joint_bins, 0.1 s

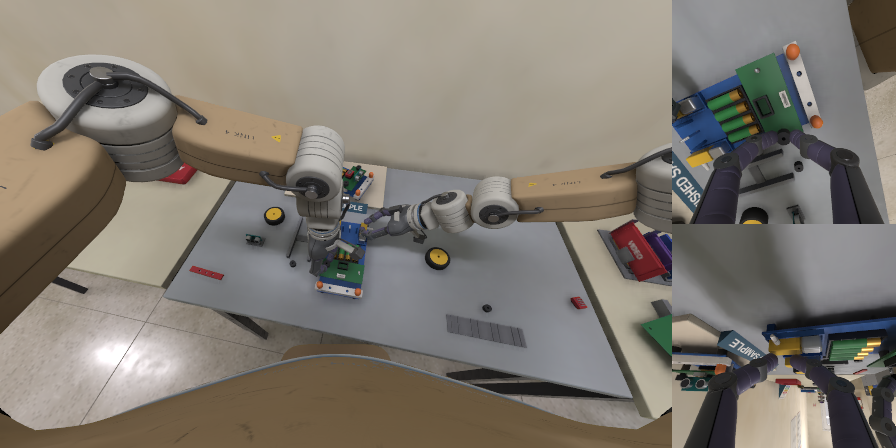R joints 85 33 -125 97 -6 -6 -7, 460 -86 856, 34 64 -69, -88 47 0, 13, tips 0 -15 146, 0 14 147. L joints 96 -8 -110 87 -69 6 155, 336 21 874, 0 -1 -100, -86 51 -1, 11, tips 0 14 146, 0 -14 146. Torso joints 518. Base. Head 0 54. Camera 92 -1 1378, 58 0 -81, 0 -100 0

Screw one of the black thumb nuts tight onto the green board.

128 128 128 128 128 128 128 30 128 128 128 128 128 128 128 128 128 128 128 128 128 0 128 128 128 128 128 128 128 128 128 128 128 128
